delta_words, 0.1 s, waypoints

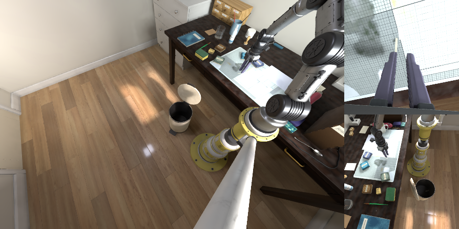R 507 600 660, 0 100 0, 23 0 -97, 15. Camera 1386, 0 89 45, 100 0 0

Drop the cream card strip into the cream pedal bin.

R down 8 away 3 tipaway 0
